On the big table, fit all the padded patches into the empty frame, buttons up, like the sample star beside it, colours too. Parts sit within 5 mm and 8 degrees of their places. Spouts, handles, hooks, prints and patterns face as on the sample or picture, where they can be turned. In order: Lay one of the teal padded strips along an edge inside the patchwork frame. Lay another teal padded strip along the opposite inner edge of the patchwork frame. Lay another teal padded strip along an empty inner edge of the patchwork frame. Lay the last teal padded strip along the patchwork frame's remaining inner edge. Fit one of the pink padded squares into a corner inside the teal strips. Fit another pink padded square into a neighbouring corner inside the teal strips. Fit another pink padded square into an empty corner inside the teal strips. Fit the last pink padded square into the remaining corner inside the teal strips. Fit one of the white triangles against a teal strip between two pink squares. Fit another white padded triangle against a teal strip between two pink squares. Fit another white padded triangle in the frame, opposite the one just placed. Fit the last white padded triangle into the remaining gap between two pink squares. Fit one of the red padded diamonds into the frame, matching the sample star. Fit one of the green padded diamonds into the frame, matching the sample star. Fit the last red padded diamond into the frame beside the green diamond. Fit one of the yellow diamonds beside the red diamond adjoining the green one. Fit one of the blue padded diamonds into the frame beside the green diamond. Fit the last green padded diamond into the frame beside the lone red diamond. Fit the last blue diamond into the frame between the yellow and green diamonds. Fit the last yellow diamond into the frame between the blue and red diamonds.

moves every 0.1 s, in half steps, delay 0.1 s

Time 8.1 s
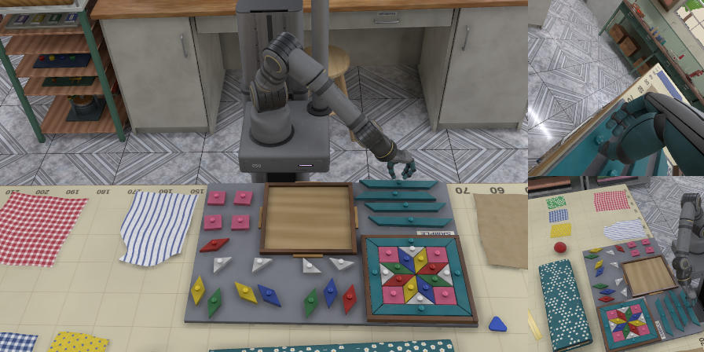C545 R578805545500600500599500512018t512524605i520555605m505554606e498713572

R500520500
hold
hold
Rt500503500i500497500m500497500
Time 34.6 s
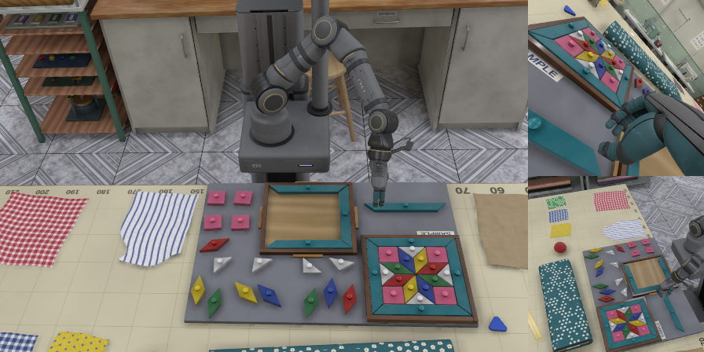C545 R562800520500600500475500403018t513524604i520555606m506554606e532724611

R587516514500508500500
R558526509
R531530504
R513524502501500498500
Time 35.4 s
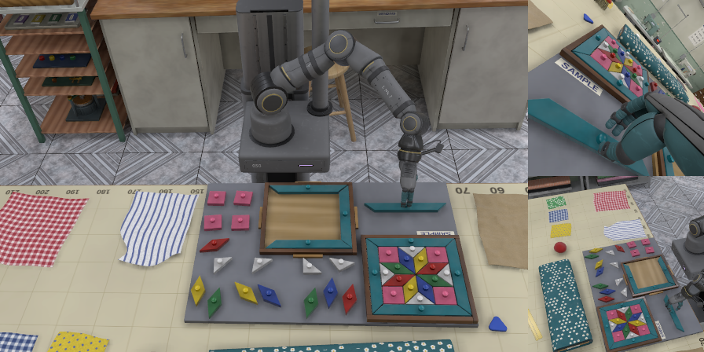C545 R580806523500600500471500404018t513524604i520555606m506554606e541735609

R496514498
R496522498
R496522498
hold
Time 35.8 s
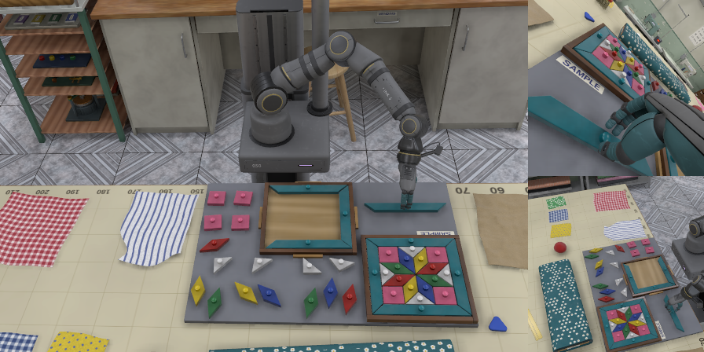C545 R580808523500600500471500404018t513524604i520555606m506554606e541735609

R498508499
R498502499
Rt500503500i500496500m500497500
Rt500505500i500494500m500495500
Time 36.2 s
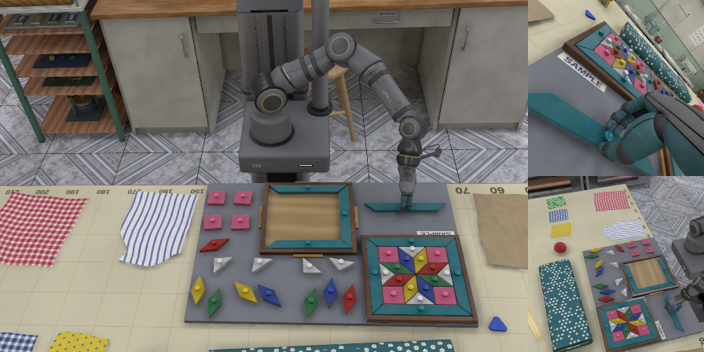C545 R579810523500600500471500404018t513524604i520555606m506554605e541736609

Ri500494500m500495500
Rt500505500i500499500m500495500
Rt500499500m500495500
Rm500495500
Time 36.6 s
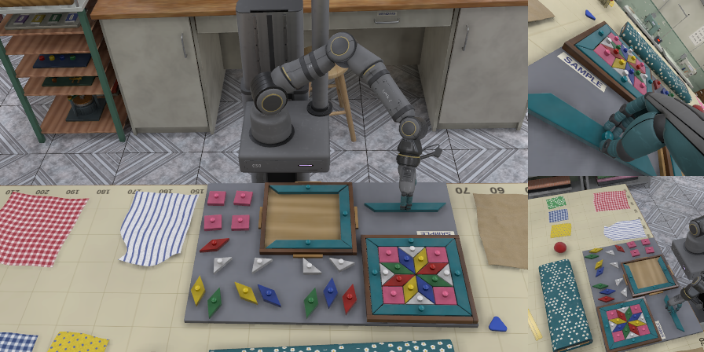C545 R579810523500600500471500404011t513527605i521551606m506549605e541736609

Rt500505499i499495499m500499499
Rt501507498
R498498499
R498484499501502503500m500499499
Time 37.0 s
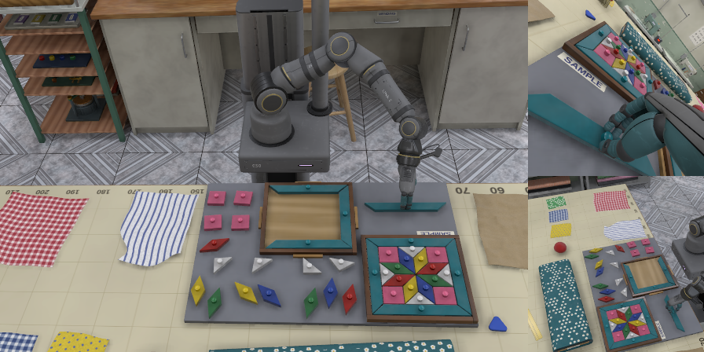C545 R579810523500600500471500404010t513527605i520550606m506548605e541736609

R496466498500500504500t500505499i499495499
R486448497501490507500i500497499m499497499
R468440497501476507500
R438446494503464508500
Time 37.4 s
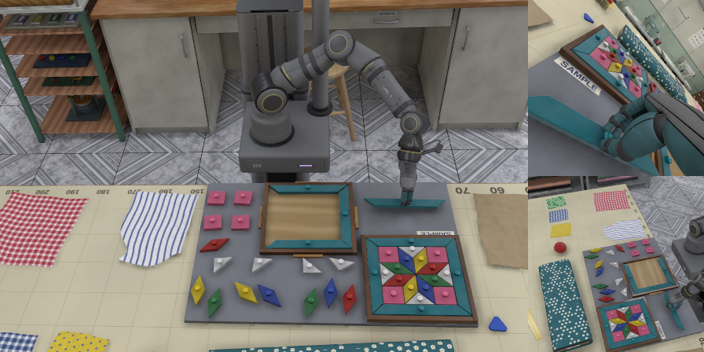C545 R579804523497600500473499404008t513528605i520549606m505548605e540734609

R411460494504456506500
R394478493504452506500
R389488494504452506500e406414483
R389494494505450509500e400422473
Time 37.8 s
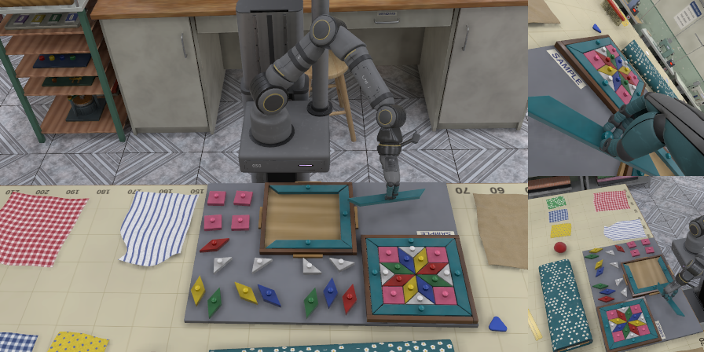C545 R564798522493600500498500400008t512528605i520548606m505547605e530721610

R388496496505450509500
R388496496507450508500
R388498496507452508500
R387498493507452508500
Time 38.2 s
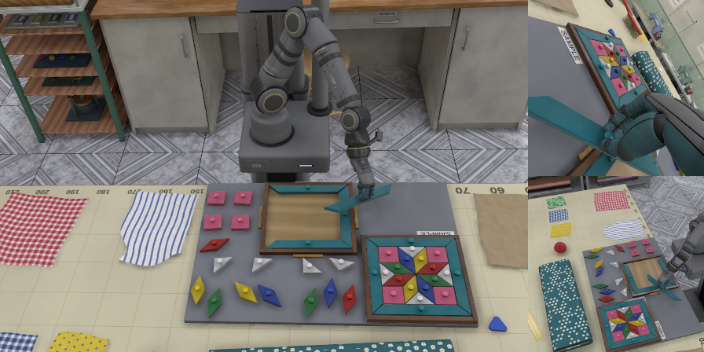C545 R546797521489599501527504404008t512528605i520548606m505547605e512709605

R387498493507452508500
R387498493508452506500
R387500493508452506500
R387500493510450507500
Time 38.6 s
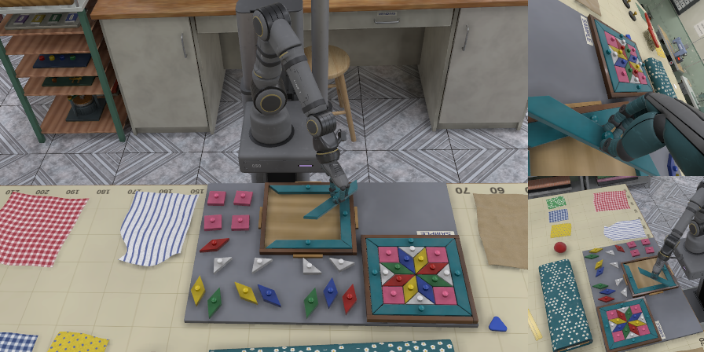C545 R527797520484599501552509415008t512528605i520548606m505547605e490703598

R389502494510450507500
R389504494510450507500
R389506494510450507500
R389508494512450508500
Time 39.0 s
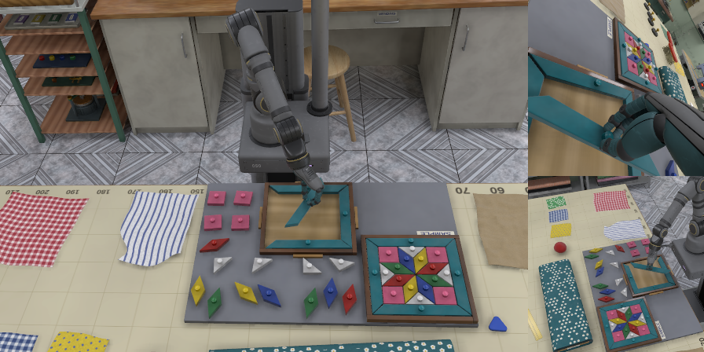C545 R508797519481598501573515434007t513528605i520548606m505547605e472705595

R389508494512452508500
R400508495512454508500
R413512495512456508500
R442524496508466506500
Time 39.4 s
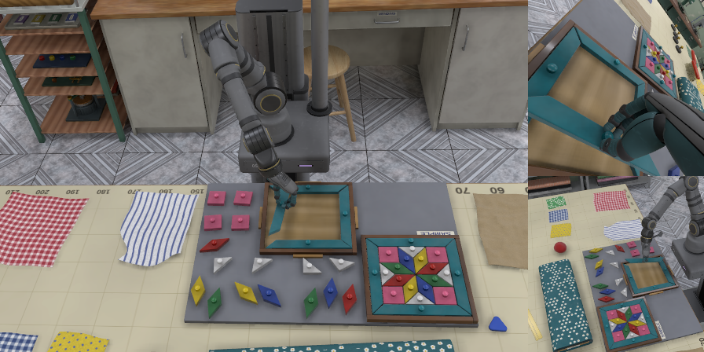C545 R490799519476597501588522458007t513528605i520548606m505547605e454711592

R466534497506478505500
R485530499
R494516499502496501500
hold
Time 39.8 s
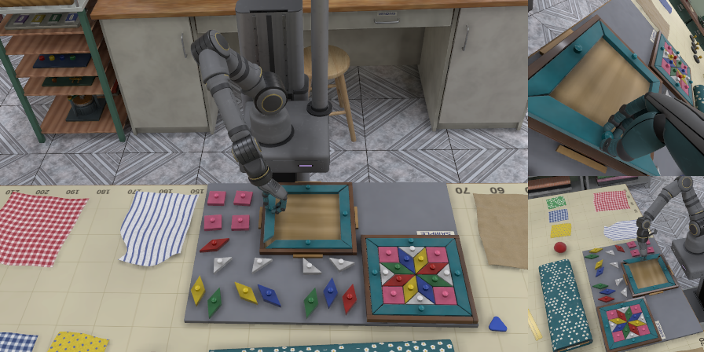C545 R484803518474596502592526470007t512528605i520548606m505547605e448716588

hold
hold
R504502497503502499500
R504508497504504500500
R504514496
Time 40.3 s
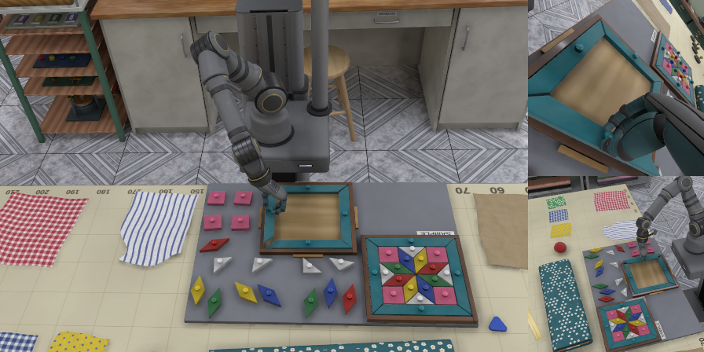C545 R484804518474597503592525471007t512528605i520548606m505547605e447717588

R504518497503502499500
R505516498502500496500
R505510498502500492500
R500506500500500482500
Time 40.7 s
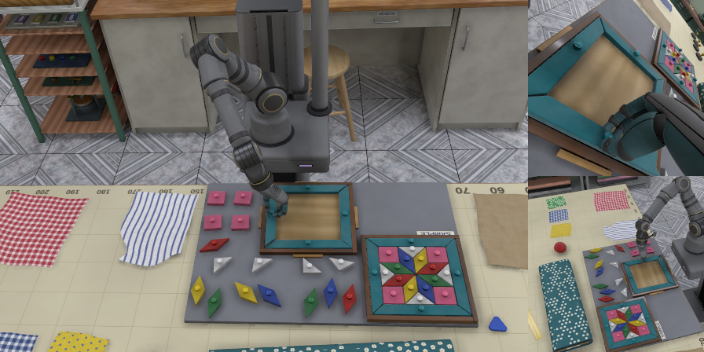C545 R485807518475597505592525470007t512528605i520548606m505547605e447718585

R494504499498500472500
R486506502498500463500
R481506502496502462500
R484504501498502472500
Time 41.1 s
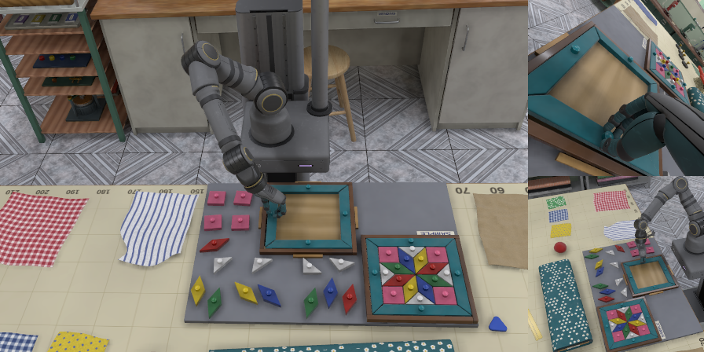C545 R484808518491599504595510470007t513528605i520548606m505547605e440723587

hold
hold
hold
hold
hold
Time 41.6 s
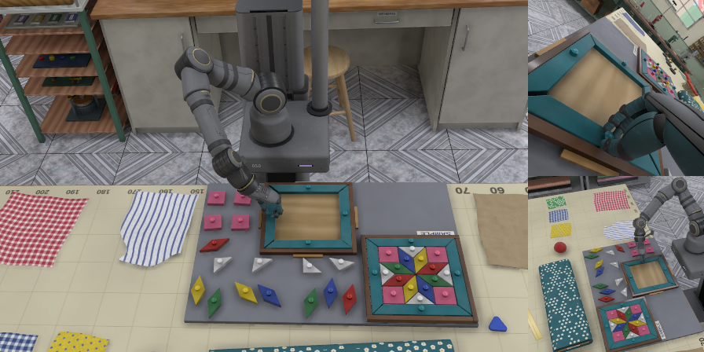C545 R483808518500600503595501469008t512528605i520548606m505547605e434729589

R500502500t500502500i499499500m500499500
R500502500500498500500t501500500i500499500m500499500
Rt500499500i500501500m500501500
Rt500498500i500502500m500502500
R498498499t500498500i500503500m500503500
R498494499t500497500i500504500m500504500
R501480498i500505500m500504500
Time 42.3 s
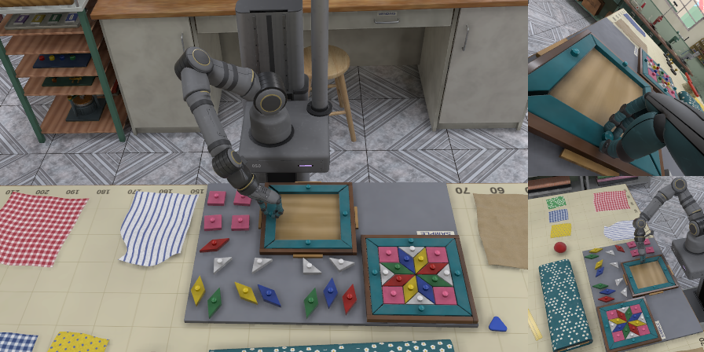C545 R483808518500600503595501470012t512526605i520551606m505550605e434729589

R498468499498500499500
R486466497m500503500
R465470494496500500500
R434478490
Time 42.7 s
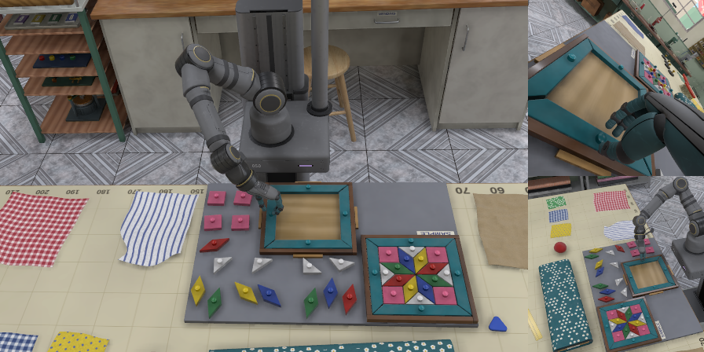C545 R482804518500600502595501470018t512524605i520555606m505554605e434728591

R408482483
R399492484498500499500
R407504485498498499500
R434520490
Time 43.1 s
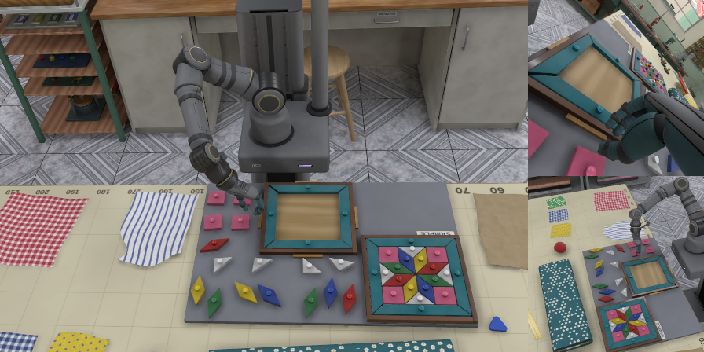C545 R468801516501600501595500470018t512524605i520555606m505554605e432731594

R461530494
R484526497499500502500
hold
hold
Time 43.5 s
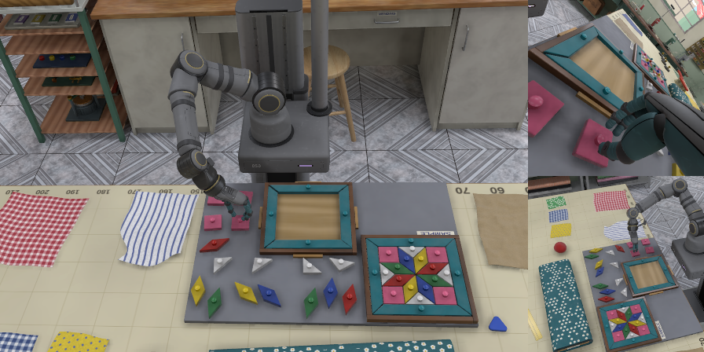C545 R461805515500600500596500471018t512524605i520555606m505554605e429735594

hold
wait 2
R501508498
R501514498
R500522500
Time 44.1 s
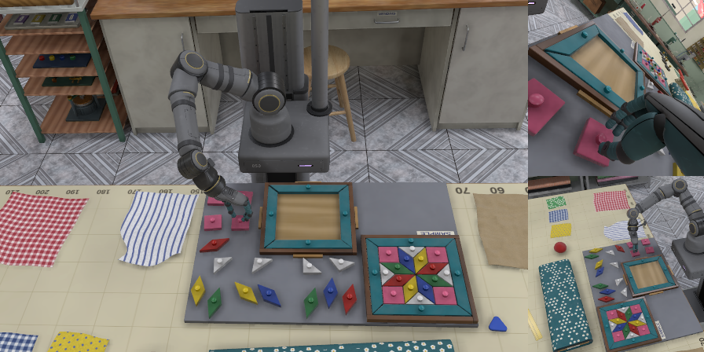C545 R461806515500600500596500471018t512524605i520555606m505554605e429735594

R500522500
hold
hold
R500502500
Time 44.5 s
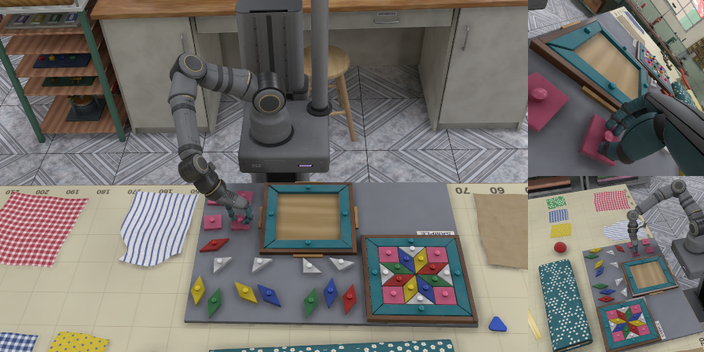C545 R461809515500600500596500471018t512524605i520555606m505554605e428736593

Rt500505500i500496500m500498500
Rt500507500i500494500m500495500
Ri500494500
Rt500507499i500494499m500495500
Rt500501499i500494499m500495500
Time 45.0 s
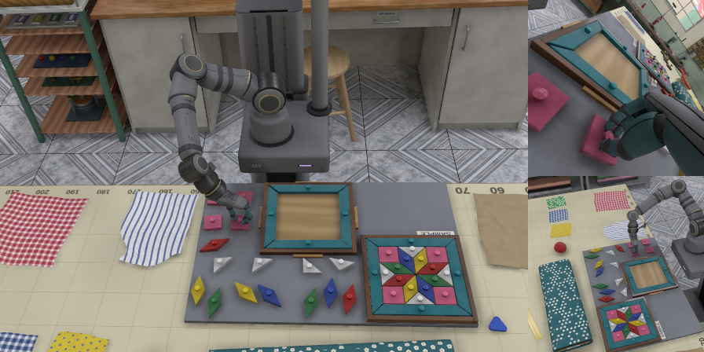C545 R461809515500600500596500471010t512528605i520550606m505551605e428736593

Ri499499499m501497500
Rt501506498i499498499m500499499
hold
R500498500t501507499
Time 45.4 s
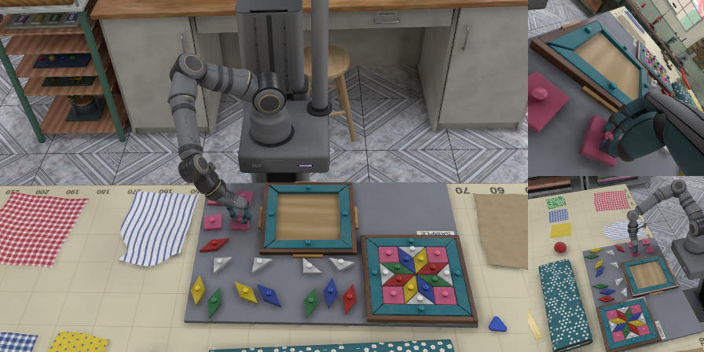C545 R461809515500600500596500471009t512527605i520548605m505548606e428736593

R501484498
R503466499
R514454503
R534450508
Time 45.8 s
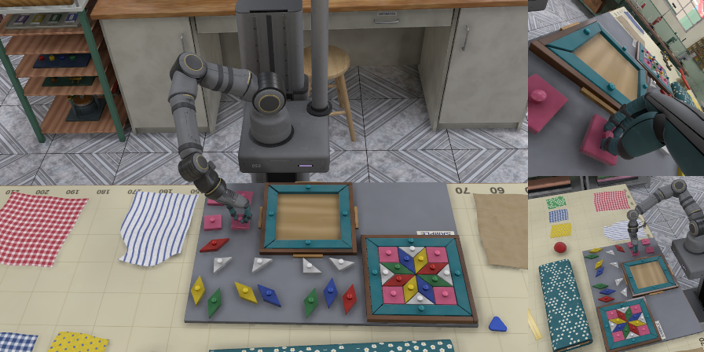C545 R461807515500600500596500471008t512529605i520549605m505550605e429736593

R567456518500502500500
R597466525
R616476531
R625486532
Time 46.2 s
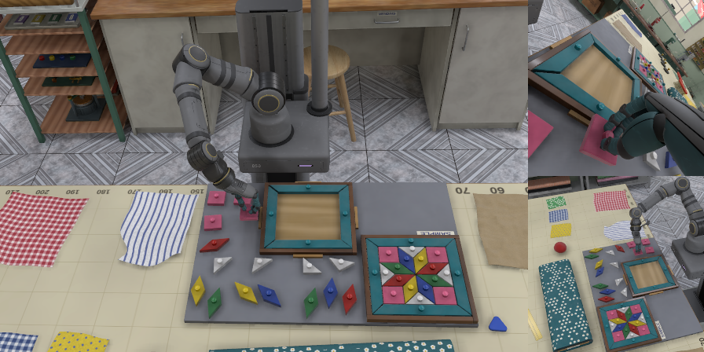C545 R470800517500600499595500470008t512529605i520549605m505550605e432730596

R625492532501502498500
R625498532
R625500532
R625504532
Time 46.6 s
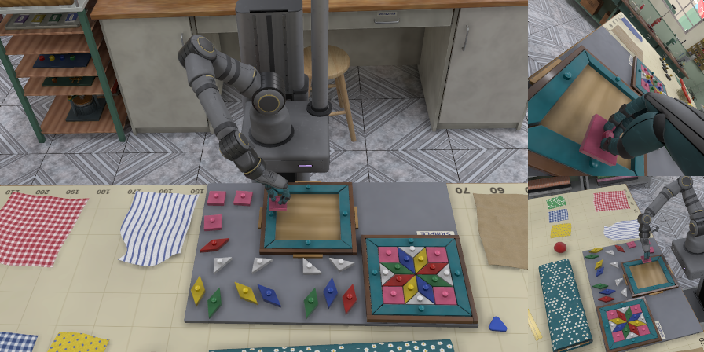C545 R491798522500600500595500469008t512529605i520549605m505550605e437723595

R625506532
R623508532501502498500
R610510530
R595514525
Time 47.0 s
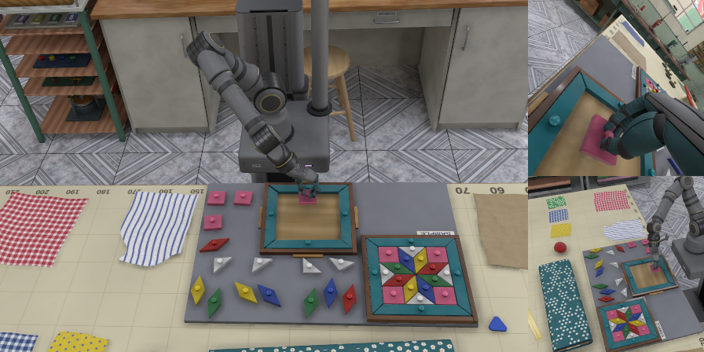C545 R512799528500600500595500469008t512529605i520549605m505550605e445718590

R565522517
R539530511
R516524503
R504514502
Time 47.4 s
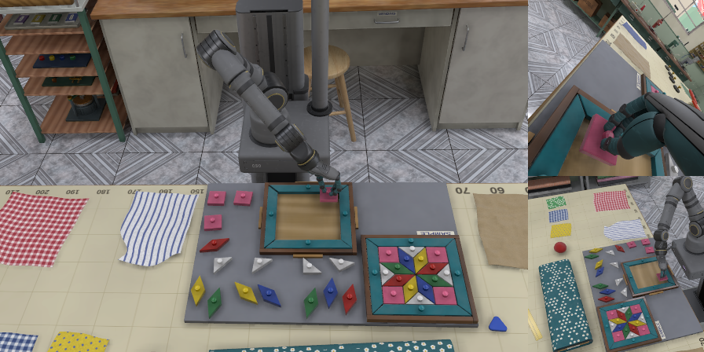C545 R526802531500600500595500468008t512529605i520549605m505550605e452715584

hold
hold
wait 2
R498502499500502500500
R496506498
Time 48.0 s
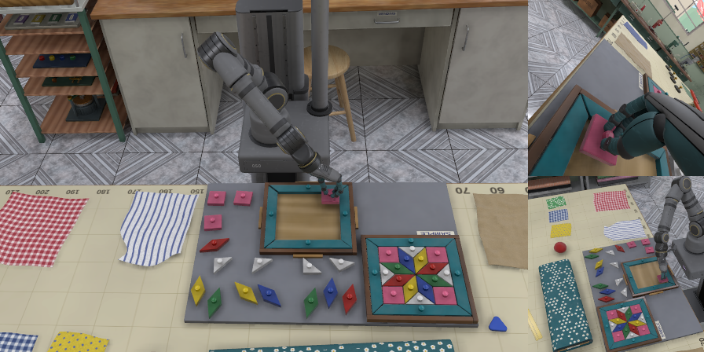C545 R526804532500600500595500468008t512529605i520549605m505550605e453715583

R496514498
R496518498
R500518500
R501516503
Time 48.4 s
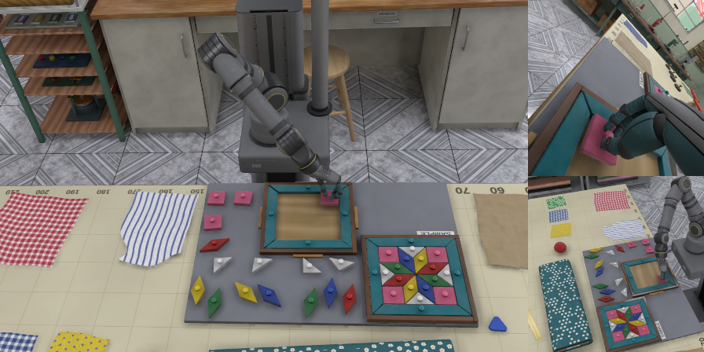C545 R526806532500600500594500467008t512529605i520549605m505550605e453715582

R501510503
R503506504
hold
hold
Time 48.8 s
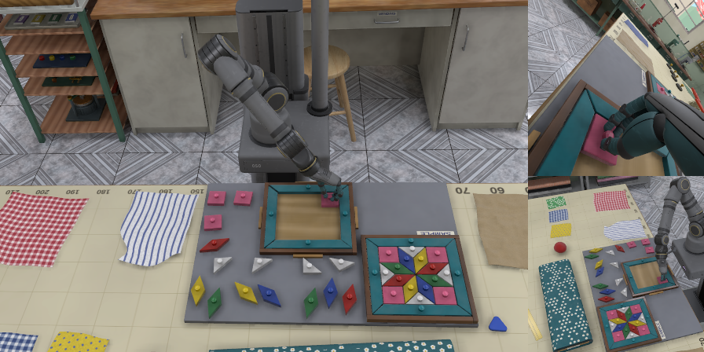C545 R526808532500600500594500467008t512529605i520549605m505550605e453716581

hold
R498502499t500503499
R498504499t500501500i500499500m500499500
Rt500499500i500501500m500501500
R498502499t500498500i500502500m500502500
R498500499t500497500i500502500m500502500
R500496500t500496500i500503500m500503500
R500482500t500494500i500505500m500504500
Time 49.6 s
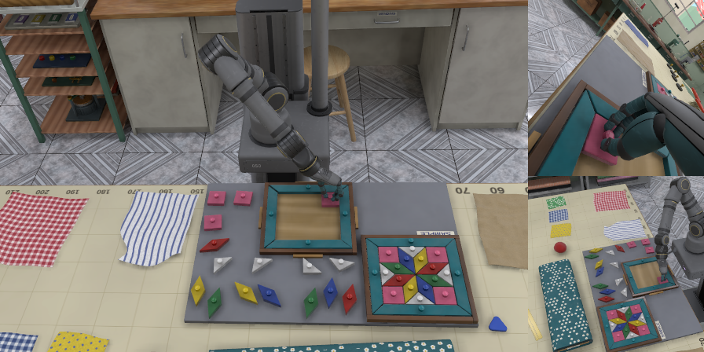C545 R526808532500600500594500467010t512528605i521551606m505551605e453716581

R497468501i500503500m500503500
R484464501500502500500t501498500
R463470502
R433474505500504500500i499500500
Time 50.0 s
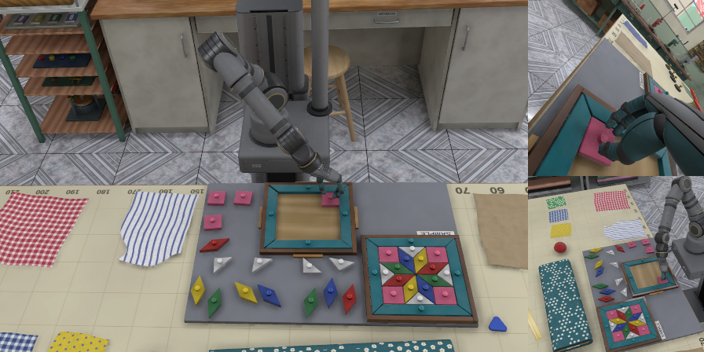C545 R526804532500600500594500467019t512523605i521555606m505555605e453715584

R404476509
R386480510500504500500
R377486510
R376494512500504500500
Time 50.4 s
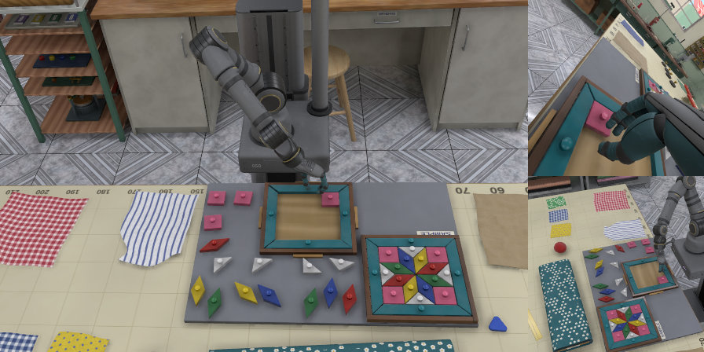C545 R512800534500600500594500465019t513524605i520555606m505555605e444717595

R376498512
R377500510
R377502510501502503500
R377506510501504503500
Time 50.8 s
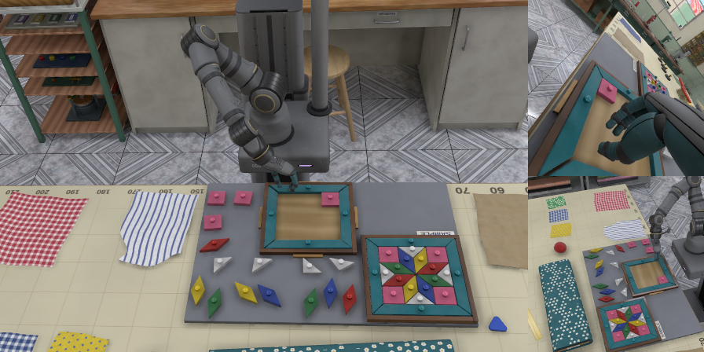C545 R492799536501600499593499463019t513524605i520555606m505555605e437723609

R377508510
R388512510502504501500
R405514507
R436524504
